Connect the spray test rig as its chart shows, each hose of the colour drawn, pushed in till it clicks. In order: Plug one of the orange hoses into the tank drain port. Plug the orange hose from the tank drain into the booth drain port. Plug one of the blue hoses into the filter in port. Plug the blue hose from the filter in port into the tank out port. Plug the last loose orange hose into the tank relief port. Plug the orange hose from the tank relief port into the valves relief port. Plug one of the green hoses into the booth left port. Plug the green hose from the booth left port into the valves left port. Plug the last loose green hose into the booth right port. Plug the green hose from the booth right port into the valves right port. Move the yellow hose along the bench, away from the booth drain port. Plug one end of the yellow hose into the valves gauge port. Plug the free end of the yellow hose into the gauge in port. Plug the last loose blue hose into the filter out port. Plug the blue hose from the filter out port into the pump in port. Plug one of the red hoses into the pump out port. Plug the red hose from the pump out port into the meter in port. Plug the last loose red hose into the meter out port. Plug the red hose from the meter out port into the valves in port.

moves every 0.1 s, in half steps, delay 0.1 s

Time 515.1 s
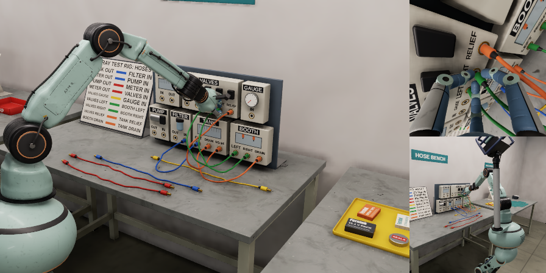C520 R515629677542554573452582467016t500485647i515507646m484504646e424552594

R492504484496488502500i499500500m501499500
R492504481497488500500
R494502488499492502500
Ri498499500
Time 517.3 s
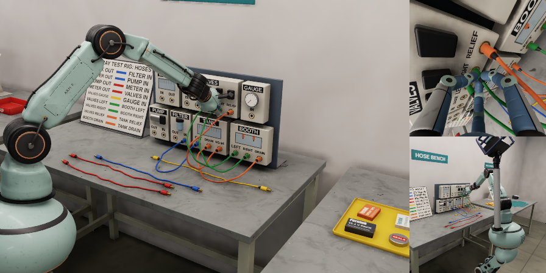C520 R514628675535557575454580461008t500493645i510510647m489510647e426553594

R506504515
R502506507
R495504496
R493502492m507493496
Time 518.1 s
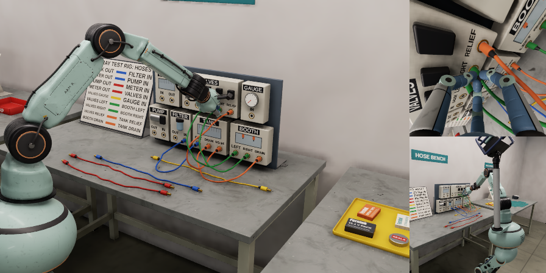C520 R513629675535556575454580461006t500490646i511506647m489505646e425552593

Rt500503499i496498498m503499499
Rt500499500i501500500m499500500
Rt500497500i502502500m498501500
Rt500495500i504503500m496503500
Rt500490500i507505499m493505500
Rm494504500
Ri504502499
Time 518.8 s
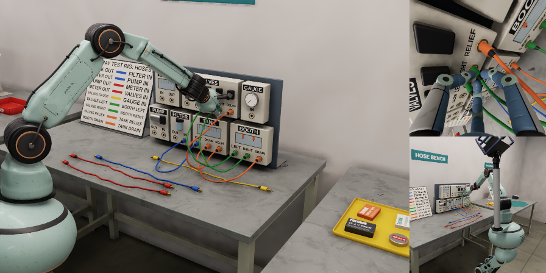C520 R513629674535556575454580461019t500483646i515509647m485508646e425552593

Ri502501500
hold
hold
R496492495
R492480487
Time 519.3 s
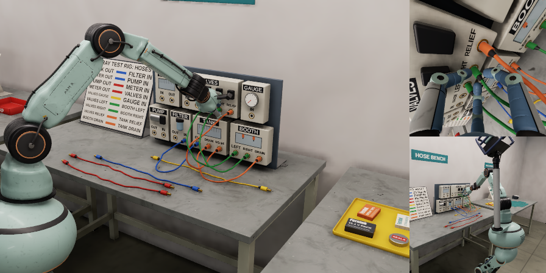C520 R513628674535556575454580461025t500479646i518510646m482510646e424551593

R482466471495496496500
R469456454492490491500
R446454452485478486500
R426458462477464480500
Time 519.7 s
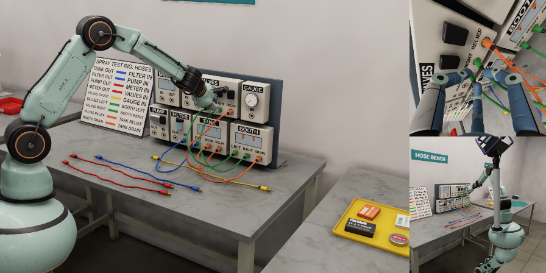C520 R506620666533558574463580453026t500479646i518510646m482510646e417543587

R410482489473452479500
R401514521472444484500
R407546540471442488500
R417568540470442490500
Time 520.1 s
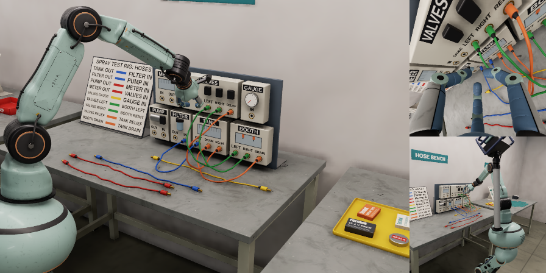C520 R485622668513570570496571430026t500479646i518510646m482510646e410539586

R424582538470442493500
R426588534472442494500
R429590534474442495500
R429590534474440495500
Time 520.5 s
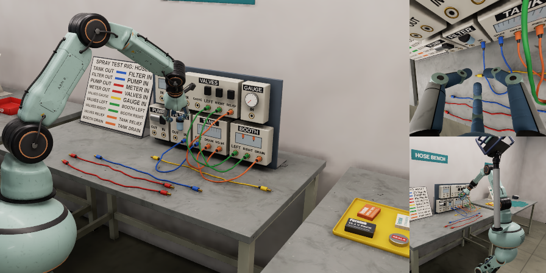C520 R469641675491584554533554422026t500479646i518510646m482510646e415547596

R431592531475440493500
R437592527476442495500
R457588520479448494500
R481582508480458493500
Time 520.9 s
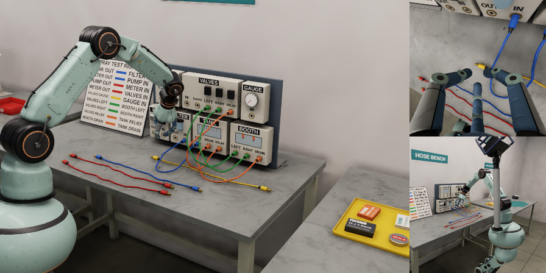C520 R456661681476592530567538436026t500479646i518510646m482510646e419559610

R498564499485470494500
R504544495490482497500
R502526497494490498500
hold
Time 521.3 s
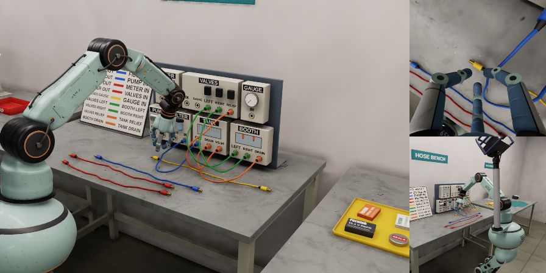C520 R456672680475595518577531444026t500479646i518510646m482510646e422567615

hold
hold
hold
R492508507
R482518514500498500500
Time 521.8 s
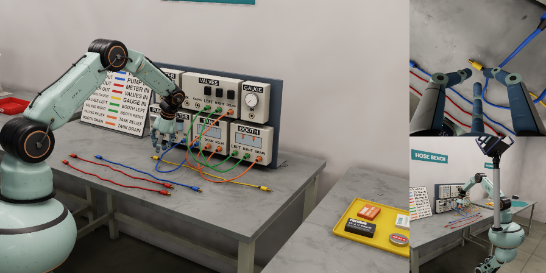C520 R456672680475595518577530445026t500479646i518510646m482510646e421567616

R473528519500496500500
R470534520500496500500
R479534514
R492530507500498500500
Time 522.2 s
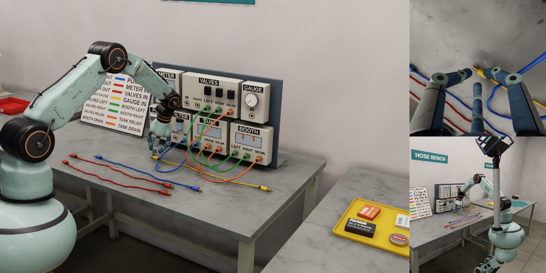C520 R450679684475595517579530446026t500479646i518510646m482510646e420570619

R499526502
R500520500
R498510499
hold
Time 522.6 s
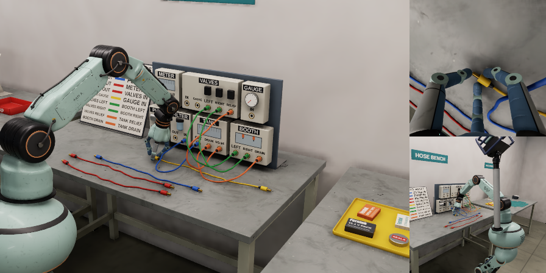C520 R450683685475595517579530447025t500479646i518510646m482510646e421573620

hold
R500502500i500501501
Ri491496501m509495501
Ri486493495m515492495
Rm516492493
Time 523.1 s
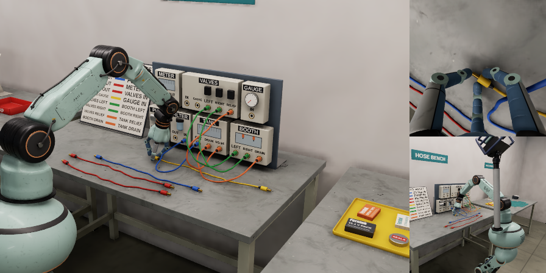C520 R449683684475595517579530447019t500479646i514507647m486507647e421573620

Rm517493490
Ri491499496m516496492
Ri490500496m514498493
Rm512499494
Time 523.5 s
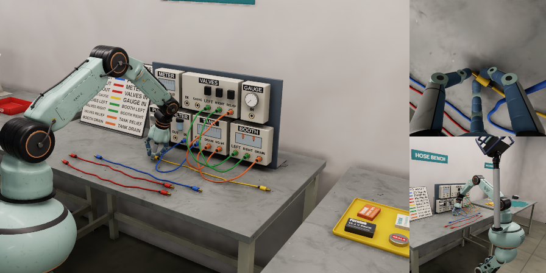C520 R449684685475595517579530447017t500479646i515505646m489504645e421573621

hold
hold
hold
R500490500
R498480503
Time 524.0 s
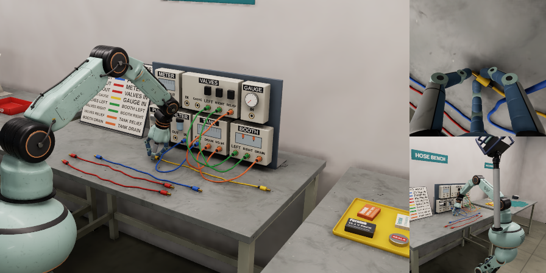C520 R449683685475595517579530447017t500479646i515505646m489504645e421572620

R480478513
R459480527500498503500
R441486538
R432494544499498502500
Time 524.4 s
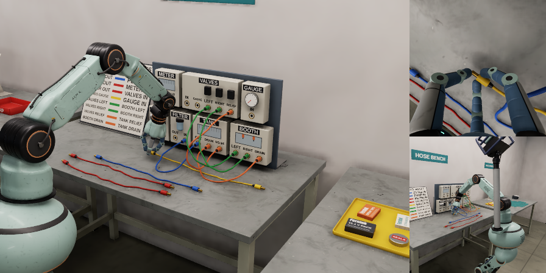C520 R442679690474595517579531448017t500479646i515505646m489504645e417570622

R426496544499498502500
R425496546500498503500
R428496546502498504500
R428498546
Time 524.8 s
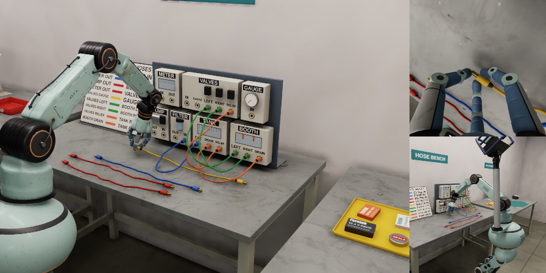C520 R425678700472595516580533449017t500479646i515505646m489504645e410571627

R425498546500498503500
R426496544502498501500
R425496546503498502500
R425498543502498504500
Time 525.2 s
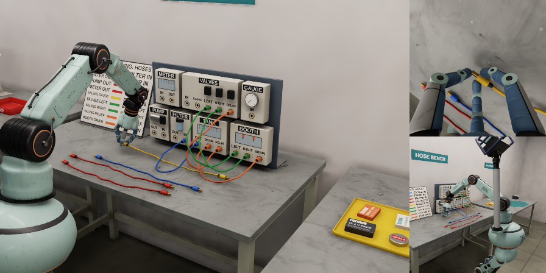C520 R409677710470594517580534450017t500479646i515505646m489504645e402573631

R426498542502496504500
R424498540
R423498539503496502500
R421500538502496504500
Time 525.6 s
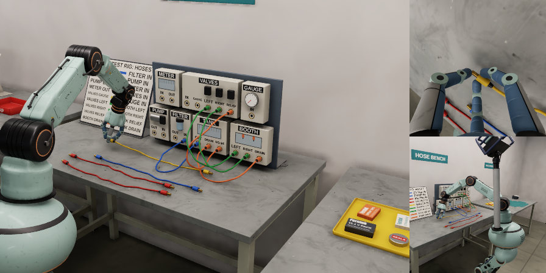C520 R392677719468593517580536453017t500479646i515505646m489504645e395576636

R421500535502494504500
R419500534502494504500
R417500533502494504500
R419500531502494504500
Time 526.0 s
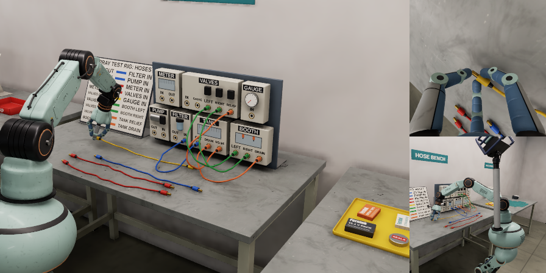C520 R374677727465592516581539457017t500479646i515505646m489504645e387581640

R419502527501492506500
R418502525501492506500
R417502527502492504500
R415502526502490504500
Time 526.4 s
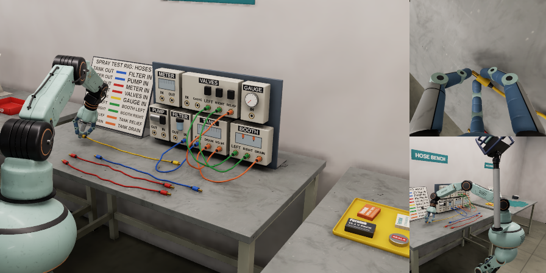C520 R357677733461591514583541462017t500479646i515505646m489504645e378587644

R415502526502492504500
R416504524505492504500
R418504525506492505500
R422504524506492505500
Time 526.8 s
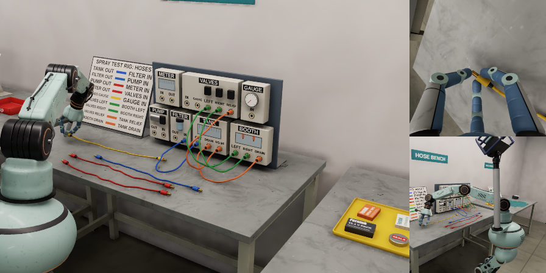C520 R338678738458590514584544468017t500479646i515505646m489504645e370596647

R435512519505494504500
R455522513
R477526507502498501500
R493522502
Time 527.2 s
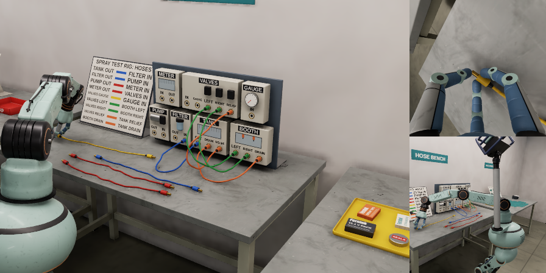C520 R328682742456589514584546472017t500479646i515505646m489504645e364606649

R500512500502500501500
hold
hold
hold
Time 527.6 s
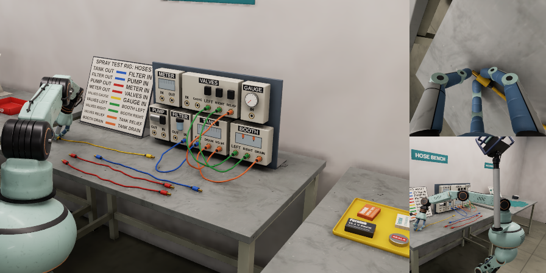C520 R328683741456588514584547472017t500479646i515505646m489504645e364606649

hold
hold
hold
hold
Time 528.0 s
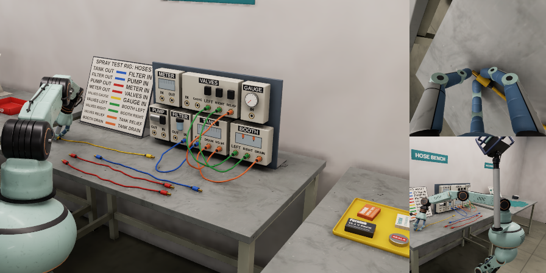C520 R328683742456588515584547472017t500479646i515505646m489504645e364606649

hold
hold
hold
hold
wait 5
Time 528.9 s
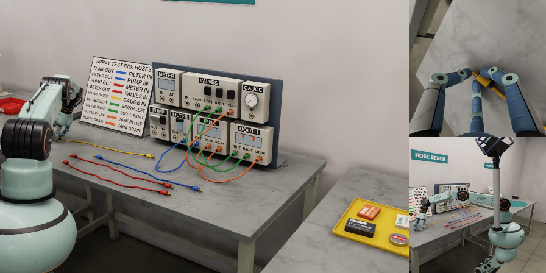C520 R328683742456588515584547472017t500479646i515505646m489504645e364606649

hold
hold
hold
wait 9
Ri494500498m506499497
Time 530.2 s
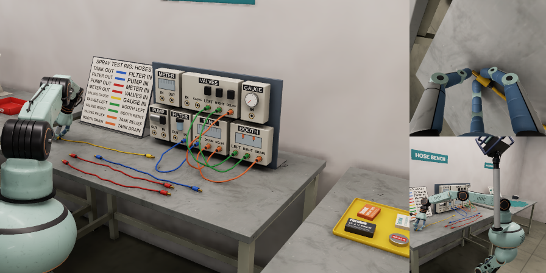C520 R328683742456588515584547472017t500479646i515505646m489504645e364606649

Ri499500500m501500500
Rt500499500i501501500m499501500
R500498500t500501500m499501500
R500486500
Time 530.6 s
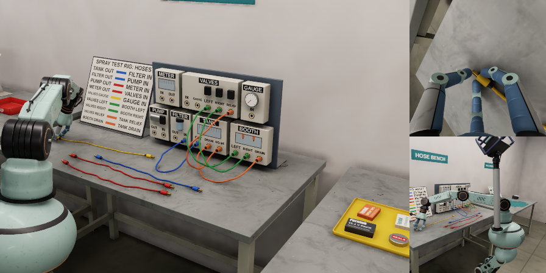C520 R328683742456588515584547472019t500479646i517506647m487504645e364606649

R502468501499502502500
R514450495498510506500t500501500
R530438490495522514500
R557450478492544524500i502501500m498502500
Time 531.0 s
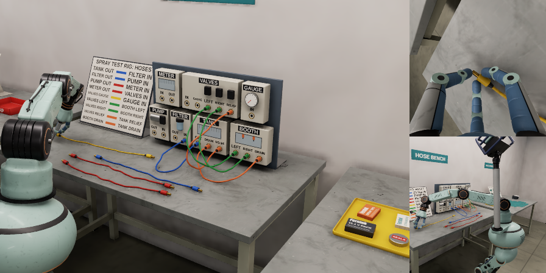C520 R330675741454587516581549467019t500480646i517506647m487505645e367596647

R580470468491564531500i502503500m496504501
R590484461493574530500t500499500i501503500
R591494456493576522500i500503500m497503501
R589500455492578514500m498502501
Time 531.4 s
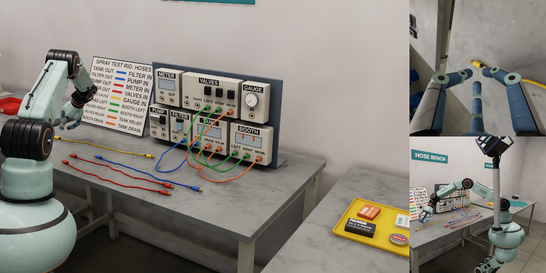C520 R346669734448577537544561434023t500480646i518509647m484508646e379572637

R587500455492576507500
R587502455493576500500
R587502455489572494500
R584502456488570496500
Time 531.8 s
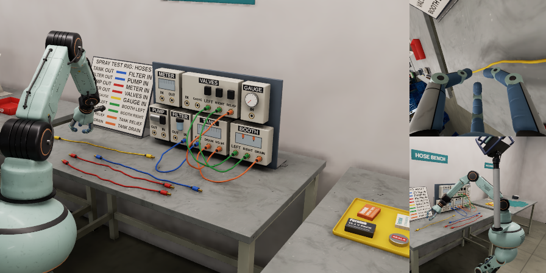C520 R366669725472578556498558419025t500479646i518510647m483510646e382559627

R584502459490572497500
R581504459494572491500
R579502459501574483500
R576502460503570480500
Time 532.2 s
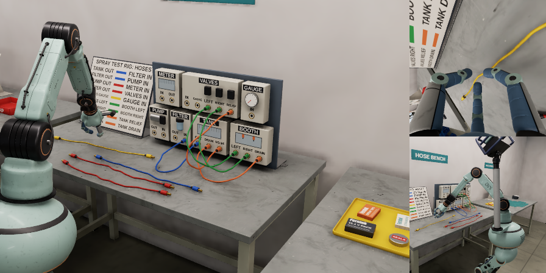C520 R386668716507581558457555428025t500479646i518510647m482510647e381553622

R578502464502568481500
R581502466501570483500
R581502466498574483500
R579500469495576484500
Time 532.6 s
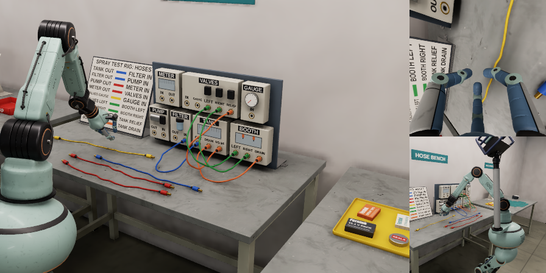C520 R405668707545577545434563459025t500479646i518510647m482510647e379555624

R580502471494578488500
R582506472493584492500
R582510472494588498500
R571520476493582502500
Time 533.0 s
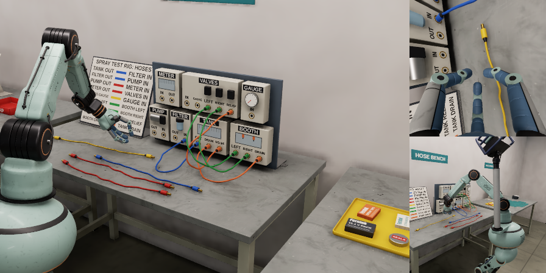C520 R424669698566575506425566500025t500479646i518510647m482510647e382565632

R556528482495572506500
R538530489498554506500
R522524494498534503500
R508514499499516502500
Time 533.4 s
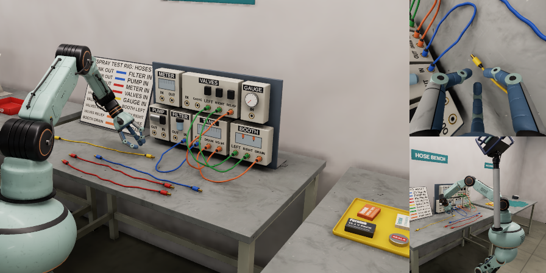C520 R434674693558577474430563533025t500479646i518510647m482510647e388578639

hold
R502500501
hold
hold
hold
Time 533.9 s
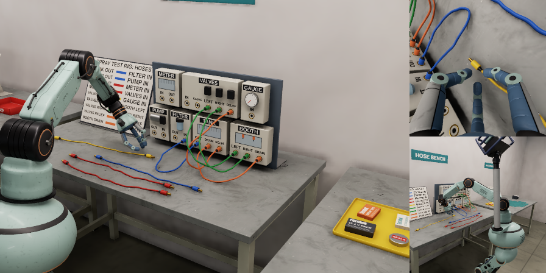C520 R435675693556578471431563536025t500479646i518510647m482510647e389580639

R504502498498500496500
R512506494496502492500
R522510491494502485500
R527512488490502480500
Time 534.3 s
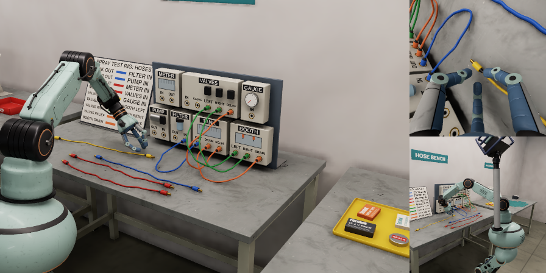C520 R438676691560573468435568534025t500479646i518510647m482510647e389582641

R527514488489502479500
R527516488489502482500
R519520492492502487500
R511524496
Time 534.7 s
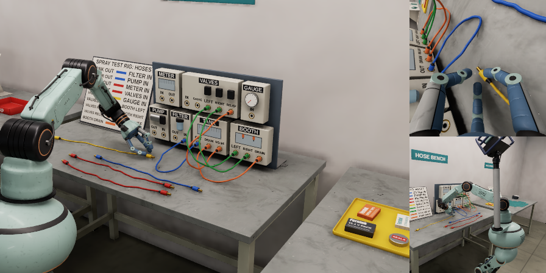C520 R443680689568562462445578530025t500479646i518510647m482510647e389590643

R502522497500500497500
R500518500
R499510502
hold
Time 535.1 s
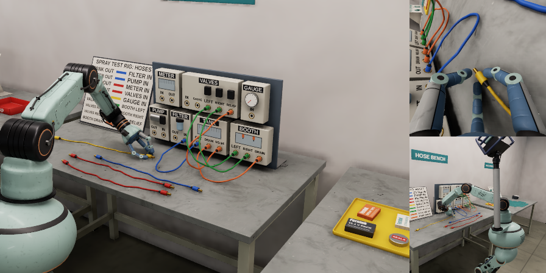C520 R443683689569561462446579530024t500479646i518508646m483508646e389593644

Rm499502500
Ri500503501m499503501
Rt500509501i491497501m509496501
Ri485494495m515493495
Rt500508500m514494494
Ri489498495m511497494
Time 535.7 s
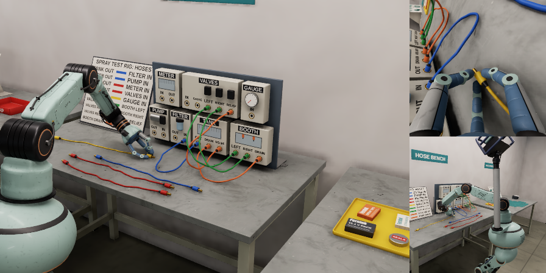C520 R443683689569562462446579530012t500487647i514506647m487505647e390593644

Rt500502499m511500495
Rt500503498i490500496
Rt500504498i490499496
hold
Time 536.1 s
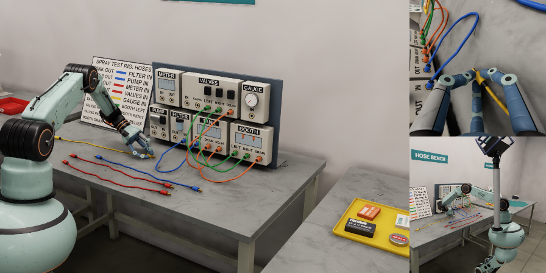C520 R444683689569562462446579530011t500488646i514506647m487505646e390593644

hold
hold
R500498500
R500494500
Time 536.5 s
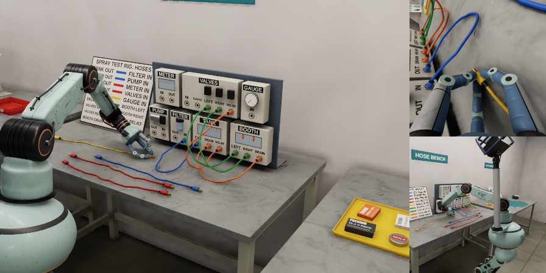C520 R444683689569562462446579530011t500489646i514506647m487506646e390593644

R500486500
R502478501
R507466500
R514458501
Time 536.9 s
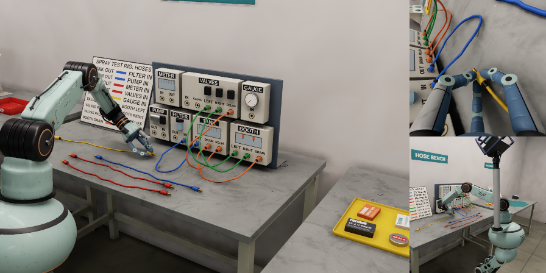C520 R444678689569562462446579530011t500489646i514506647m487506646e390590643

R516464502
R513476502
R509490502
hold
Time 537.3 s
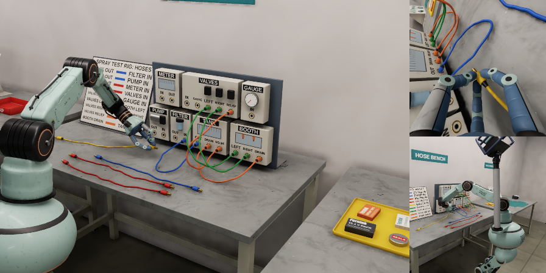C520 R447673689569562462446579530011t500489646i514506647m487506646e391587642

R500500500
hold
R500498500
R507492498499494502500
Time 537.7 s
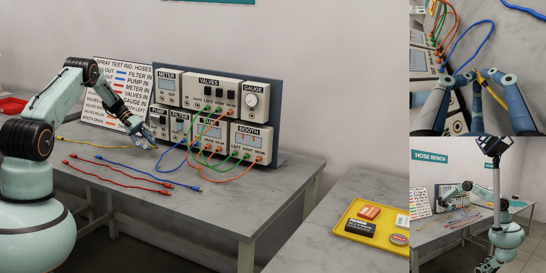C520 R447673689569562462446579530011t500489646i514506647m487506646e391587642

R512480494499486504500
R523464490501474508500
R532448484503464512500
R539438479506458512500
